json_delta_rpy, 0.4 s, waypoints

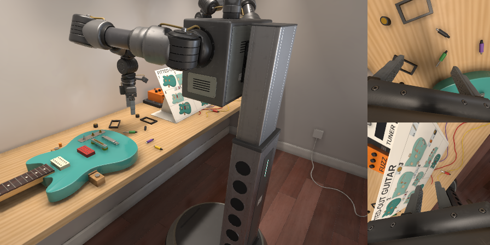R 400 -350 310, 0 0 -100, -74 -67 0, 28. L 484 128 114, -1 0 -100, -86 51 1, 102. Base. Camera -387 849 560, 54 -72 -43, -79 -61 3

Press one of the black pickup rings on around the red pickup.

{"right": {"position": {"x": -0.3, "y": -0.1, "z": 0.0}}, "left": {"position": {"x": 1.3, "y": -96.6, "z": -11.8}, "rotation": {"roll": -0.4, "pitch": -0.5, "yaw": 25.4}}, "base": {"forward": 0.1, "left": 0.0, "turn_left": 0.0}}
